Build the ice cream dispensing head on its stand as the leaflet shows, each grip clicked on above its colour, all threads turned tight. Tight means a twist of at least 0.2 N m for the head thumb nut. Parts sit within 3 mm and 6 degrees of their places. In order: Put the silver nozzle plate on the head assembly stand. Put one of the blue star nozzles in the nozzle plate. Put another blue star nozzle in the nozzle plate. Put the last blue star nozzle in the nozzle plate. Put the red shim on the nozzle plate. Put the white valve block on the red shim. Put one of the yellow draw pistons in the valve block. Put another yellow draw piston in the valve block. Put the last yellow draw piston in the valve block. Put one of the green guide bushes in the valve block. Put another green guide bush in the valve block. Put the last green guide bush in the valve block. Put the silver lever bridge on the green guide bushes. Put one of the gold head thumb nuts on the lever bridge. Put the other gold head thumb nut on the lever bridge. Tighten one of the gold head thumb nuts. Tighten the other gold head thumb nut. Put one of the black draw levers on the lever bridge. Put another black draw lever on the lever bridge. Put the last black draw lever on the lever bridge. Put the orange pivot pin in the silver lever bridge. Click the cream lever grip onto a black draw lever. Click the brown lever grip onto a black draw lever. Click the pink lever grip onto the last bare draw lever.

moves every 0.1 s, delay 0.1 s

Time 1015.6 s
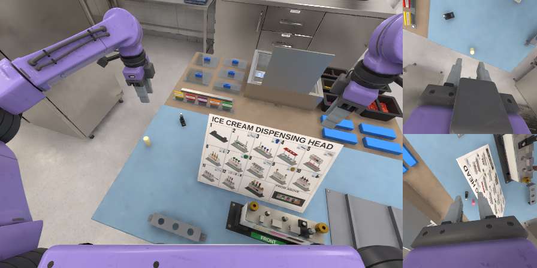C555 R584589327500600499443500418036e625554261 L450603366500600500492500400038e395556298 E500555

B500500413
B500500413
B500500414
B500500415
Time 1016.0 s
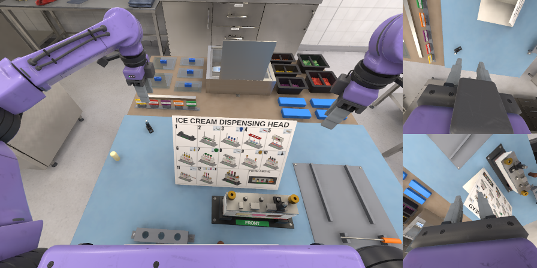C555 R584589327500600500443500418036e625554261 L450602366500600500492500400038e395556298 E500555

B501500419
B501500423
B500500428
B500500433
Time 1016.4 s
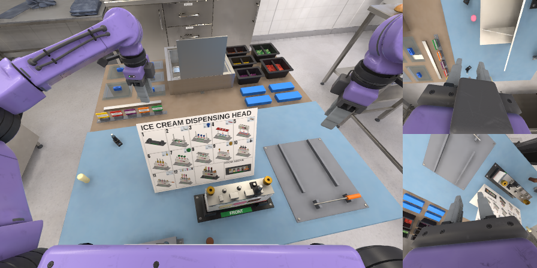C555 R584589327500600500443500418036e625554260 L450602366500600500492500400038e395556298 E500555

L499500499 B500500439
B500500447
R499500501 L498500500 B500500455
B500500463
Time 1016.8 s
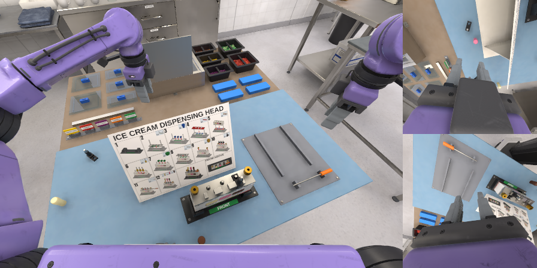C555 R584589327500600500443500418036e626554259 L450602366500600500492500400038e396556300 E500555

B500500472
B500500481
R498500500 L499500499 B500500490
R498500500500499500500 L498500499
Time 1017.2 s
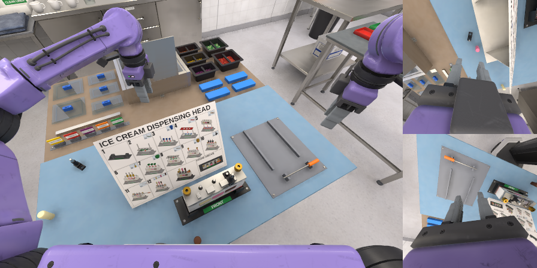C555 R584589327500600500443500418036e626554258 L449602366500600500492500400038e397556301 E500555

hold
hold
hold
hold
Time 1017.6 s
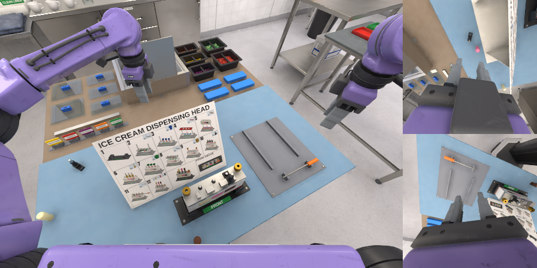C555 R584589327500600500443500418036e626554257 L449602366500600500492500400038e397556301 E500555

hold
Le501494499
Le502484496
Le505475495
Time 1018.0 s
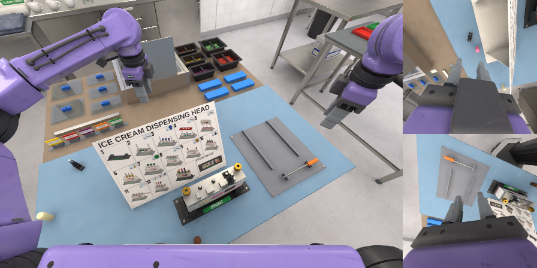C555 R584589327500600500443500418036e626554257 L449602366500600500492500400038e397556301 E500555

Le507470493
Le509469493
Le511469493
Le513469492
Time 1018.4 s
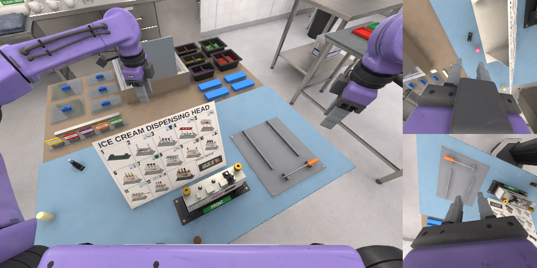C555 R584589327500600500443500418036e626554257 L449602366500600500491500400038e399547299 E500555

Le513474493
hold
hold
hold
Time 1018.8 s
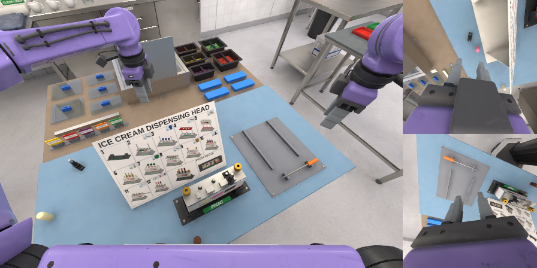C555 R584589327500600500443500418036e626554257 L449602366500600500492500400038e403538297 E500555

hold
R506506503500497500500 L499511501
R515514506500493500500 L498523502500499500500
R527526510500488500500 L498541502
R537534514500484500500 L499552502
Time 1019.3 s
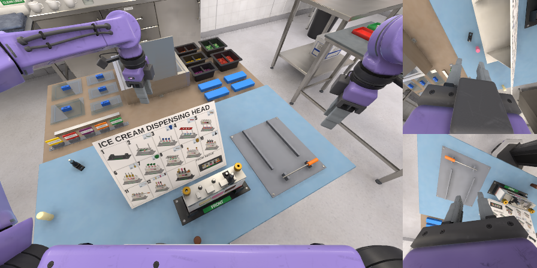C555 R586591328500600500446500416036e627555257 L449605366500600500492500400038e403538297 E500555

R544541517500481500500 L499561501500499500500
R548545518500479500500 L499564501e499526512
R549547518501478500500 L499564500e500528512
R550547519501477500500 L499564500e502529512
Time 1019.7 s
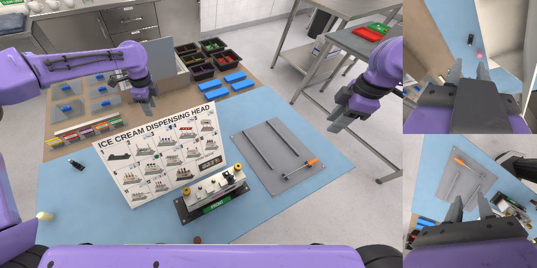C555 R599603333499600499464499407036e628561255 L449624367500600499493499400038e403545300 E500555

R551547519501477499500 L499563500e504530512
R551547519501477499500 L500560500
R551548519501478499500 L500550500501500500500
R551548520501478500500 L500537500
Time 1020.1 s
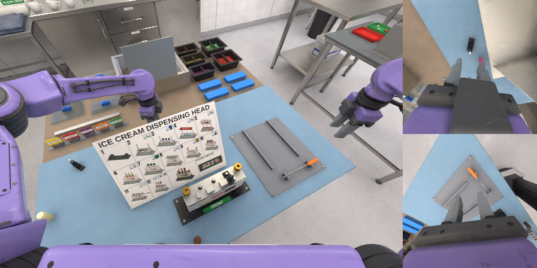C555 R616619339500600499489499401036e629565256 L448645367500600499493499400038e404555305 E500555

R551547520501477500500 L500521500
R549547519501478499500
R542548517502481499500
R533548513502485499500
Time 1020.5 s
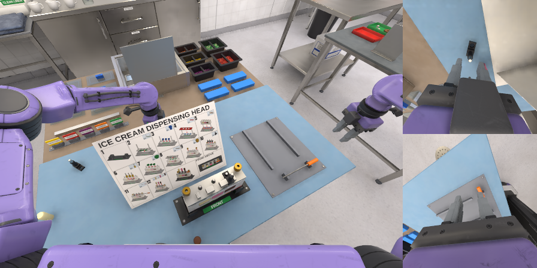C555 R632635345499600499515499401036e627565263 L448655367500600500493500400038e406560306 E500555

R521544509501490499500
R511536505
R504523503
R501511501
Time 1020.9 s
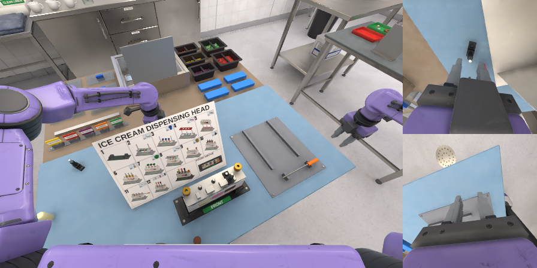C555 R641650348500600499529499404036e623568271 L448655367500600500493500400038e406560306 E500555

R499503500501500500500
R499500500
hold
hold
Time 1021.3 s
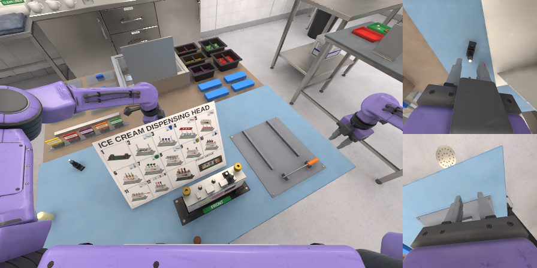C555 R642653348500600500529500404036e623569272 L448655367500600500493500400038e406560306 E500555

L501511499
L502522499
L502532499
R500500500 L501534500
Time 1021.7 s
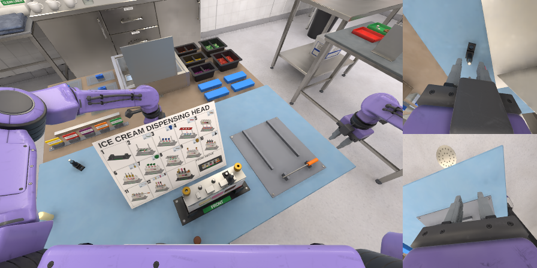C555 R641653349500600500529500404036e623569272 L449659367500600500493500400038e407561307 E500555

L500530500e506520505
L499523500e503517503
L500513500500500500500
hold
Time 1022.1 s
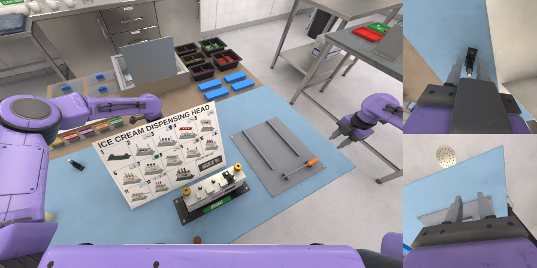C555 R642653348500600500529500404036e623569272 L449668366500600500493500400038e409567308 E500555

hold
hold
L500500500500500500462
hold
hold
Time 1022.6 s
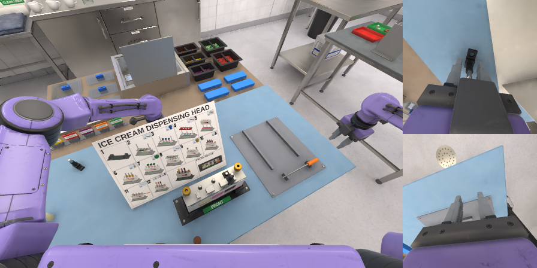C555 R642653349500600500529500404036e623569272 L449669367500600500493500400026e409568309 E500555

hold
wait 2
L500487499
L500472499
L500451499500499500500
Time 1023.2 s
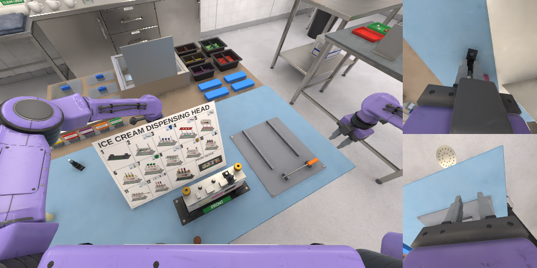C555 R642653349500600500529500404036e623569272 L449669366500600500493500400014e409568309 E500555

L501438498
L502430497500497500500e488462487
L503428496500496500500e489464486
L504428495499495500500e491465485
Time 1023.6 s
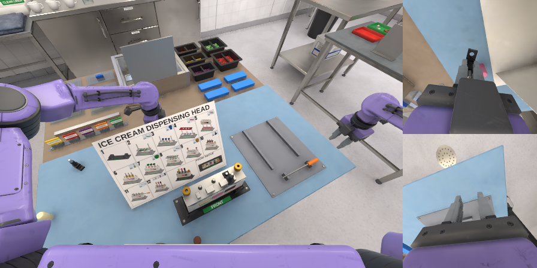C555 R642653349500600500529500404036e623569272 L449650366500600500495500400014e406557306 E500555

Re501503498 L506428493499493500500e496464485
L509428489499491500500e499463484
L513429486500488500500e501463482
L517432481500484500500e504462481
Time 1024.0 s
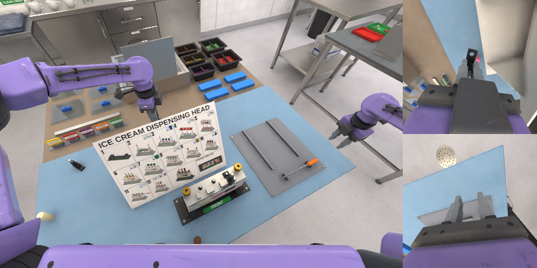C555 R642653348500600500529500404036e624570272 L451627364500600500502500400014e403545300 E500555

L520437478499481500500e507463481
L522447474499478500500e510466482
L524458473499476500500e511469483
L525471472499475500500
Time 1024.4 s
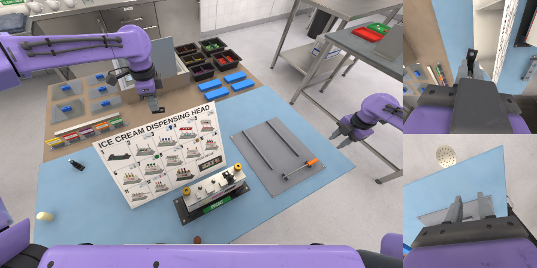C555 R642653349500600500529500404036e623570272 L457606357500600500522500402014e405533294 E500555

L525481472499474500500
L525490472500474500500
L525497472500475500500
L524502472500475500500
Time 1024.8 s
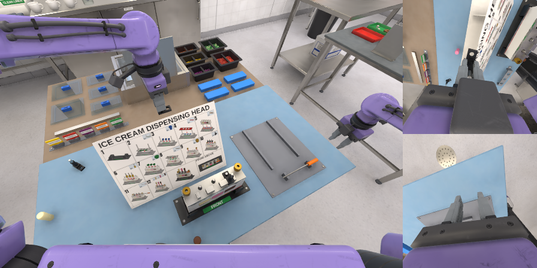C555 R642653349500600500529500404036e623570272 L465598348500600500549500413014e409524289 E500555

L524507472499475500500
L525510472499475499500e517487492
L525512472500475499500e518488492
L525512472500475499500e519488492
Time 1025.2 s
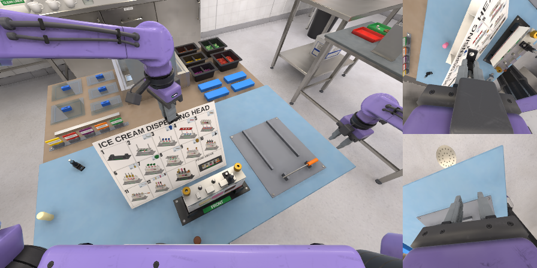C555 R642653349500600500529500404036e623570272 L474600338500600500572500431014e415518285 E500555

L525512472500475500500e522487491
L525512472500475500500
L525513472500475500500
L525513472500475500500
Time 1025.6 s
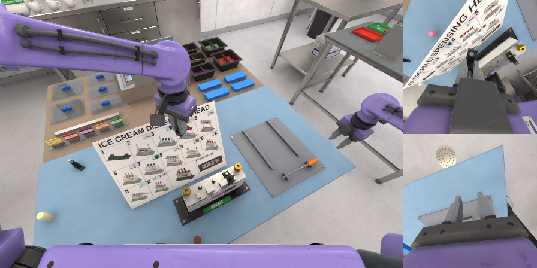C555 R642653349500600500529500404036e623570272 L482604329500600500589500455014e422514282 E500555

L524513472500475499500
L524512472500475499500
L524513472500476499500
L525513472500476500500
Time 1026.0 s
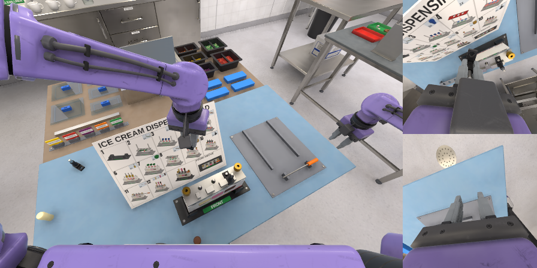C555 R641653349500600500529500404036e623570272 L490608320500600500598500483014e432509278 E500555

L525513472500475500500
L525513472499475500500
L524513472499475499500e525499491
L524513472500475499500e519502497
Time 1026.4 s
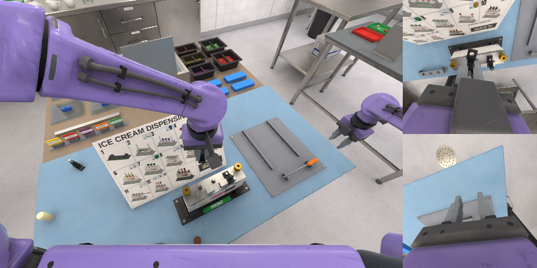C555 R641653349500600500529500404036e623570272 L498612310500600500599500511014e443507272 E500555

L524514473500476499500e515504503
L522521476500478500500e516508509
L518528480500482500500e518511514
L512532486500488500500e516514518
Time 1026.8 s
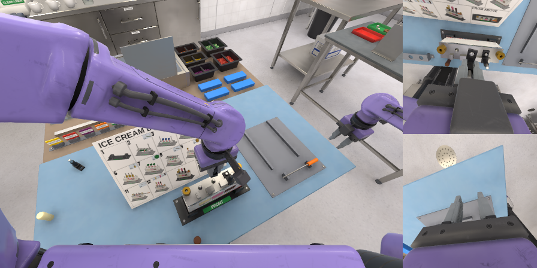C555 R642653349500600500529500404036e624570272 L507617301500600500592500538014e450508272 E500555

L507530492500493499500
L502521496
L500510499
hold
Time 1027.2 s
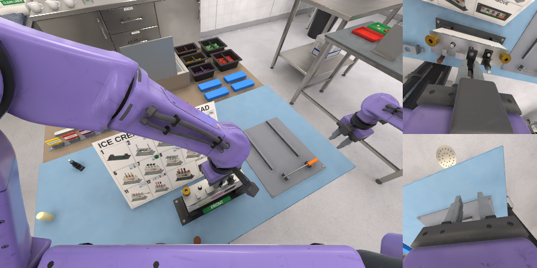C555 R641653348500600500529500404036e623570271 L510627298500600500587500549014e455512277 E500555

hold
hold
L499503500500501500500
L499506499
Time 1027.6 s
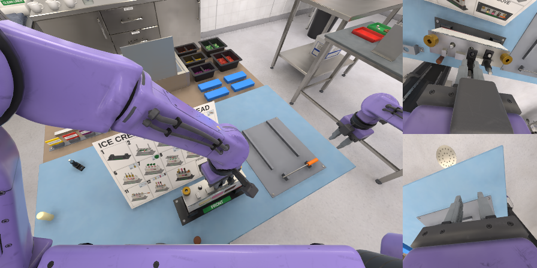C555 R642653349500600500529500404036e623570272 L510628298500600500587500549014e455512277 E500555

L498508499
L499509499500501501500
L499510500e504506507
L500512500e503507509
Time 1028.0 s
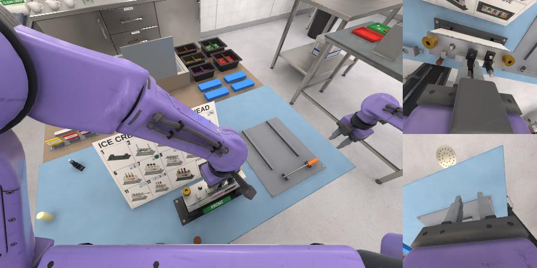C555 R642653349500600500529500404036e623570272 L509631297500600500588500548014e456513278 E500555

L500511500e501507510
L500510500e500506509
Le500504506
hold
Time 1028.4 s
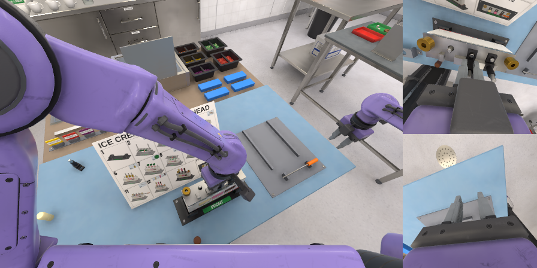C555 R641653349500600500529500404036e623570272 L509634297500600500588500547014e457516281 E500555

hold
hold
L500501500500500500513
hold
hold
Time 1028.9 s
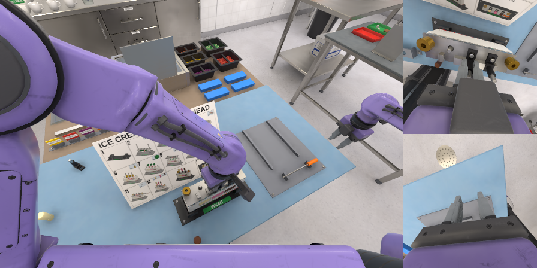C555 R642653349500600500529500404036e623570272 L510635298500600500588500547026e457516282 E500555

hold
hold
hold
L499487500
L499473500
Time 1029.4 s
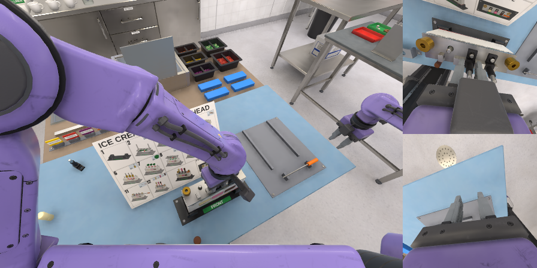C555 R642653349500600500529500404036e623570272 L510635297500600500588500547027e457516282 E500555

L497455500
L493445501499499500511
L479446504499496500500
L463455508499492500500e449484482
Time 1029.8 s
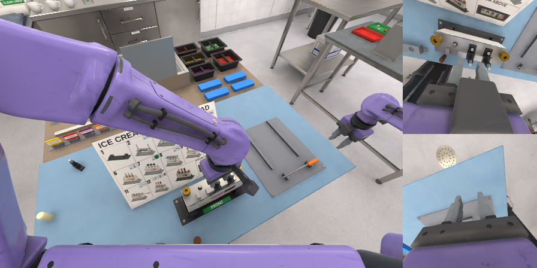C555 R641653349500600500529500404036e623570272 L508621298500600500588500548038e450511278 E500555

L447471512500490500500e446488483
L437483514500488500500e441495488
L432491516500487500500e437501492
L431493515499487500500e431510496
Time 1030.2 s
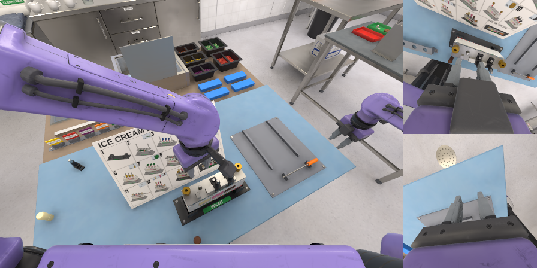C555 R641653349500600500529500404036e623570272 L492610302501600500582500557038e432506272 E500555

L431494515499487501500e427518496
L431495515500487501500e427524493
L431496515500487501500e426532489
L431495515500486501500e426540486
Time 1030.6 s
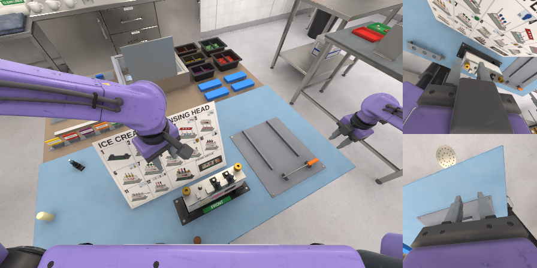C555 R642653349500600500529500404036e623570272 L469608307501600500572499569038e408511270 E500555

L431495515500486501500e428550483
L431495516500487501500e434558481
L431496516500487501500e440563477
L431495516499487502500e448567477
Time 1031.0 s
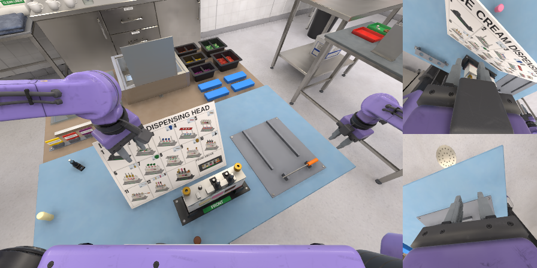C555 R642653349500600500529500404036e623570272 L447606313502600500561499579038e384526265 E500555

L431495515499486502500e458568477
L431495516499486502500e467567479
L431495516500486501500e476562479
L430496516500487501500e484552481
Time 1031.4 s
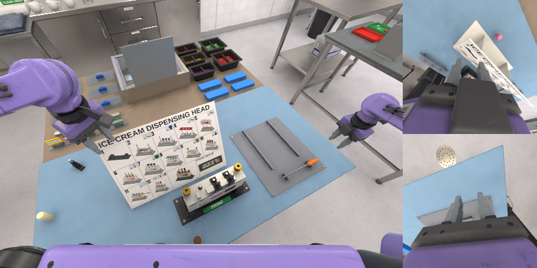C555 R642653349500600500529500404036e624570272 L425604318501600500549500587038e368549257 E500555

L430497515500487501500
L430498515500487502500
L431503515499486502500
L432508515499487501500
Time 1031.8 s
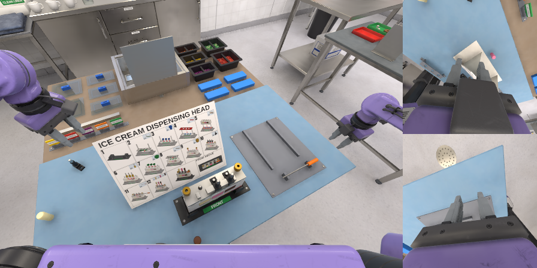C555 R642653349500600500529500404036e624570272 L402602323501600500535499594038e363565251 E500555

L434517515499487501500
L436525514500488501500
L441535513500489501500
L447544511500490501500
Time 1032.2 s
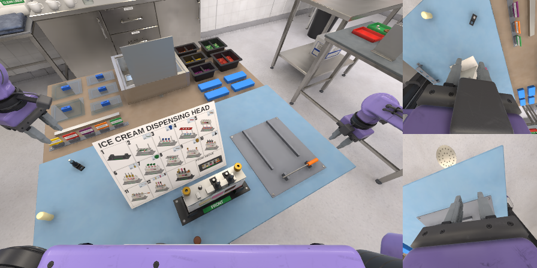C555 R642653349500600500529500404036e624570272 L380608328501600500521500598038e363570249 E500555

L455552510500491501500
L463559508500492502500
L471564507
L478567505501496501500
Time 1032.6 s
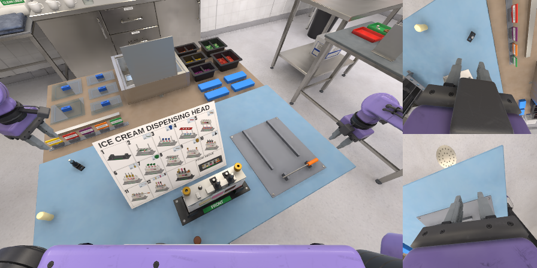C555 R642653349500600500529500404036e624570272 L366625332501600499511501599038e363572248 E500555

L484567503501497501500
L489565501
L493555501
L496542500
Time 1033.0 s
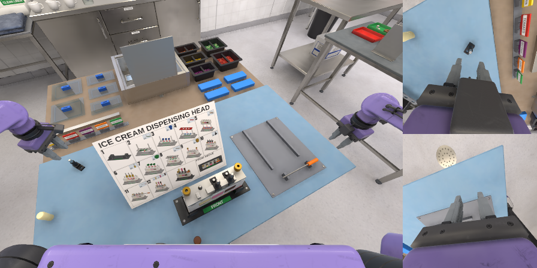C555 R642653349500600500529500404036e624570272 L361647333501600499508501600038e363570252 E500555

L498525500
L499512500
hold
hold
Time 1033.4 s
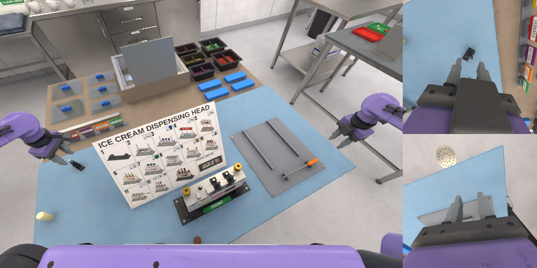C555 R642653349500600500529500404036e623570272 L361655333500600500508500600038e364568256 E500555

hold
L499511500
L498521500e502500510
L498531499
L498533500
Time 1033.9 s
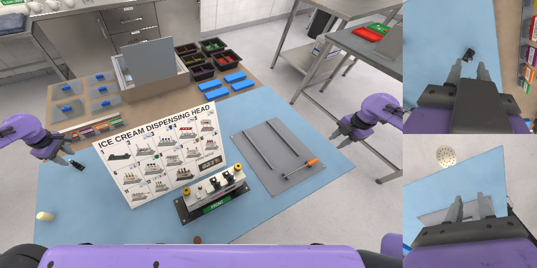C555 R642653349500600500529500404036e623570272 L360658333500600500508500600038e364567258 E500555

L500529500
L500522500
hold
L500505500
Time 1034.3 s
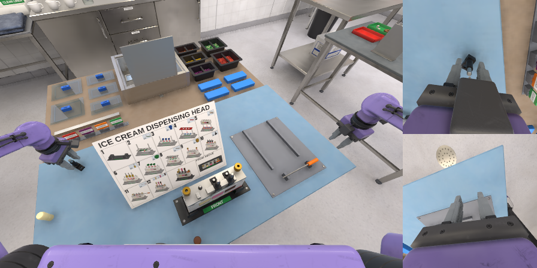C555 R642653349500600500529500404036e624570271 L360668333500600499508501600038e366567263 E500555

hold
hold
hold
L500500500500500500462
hold
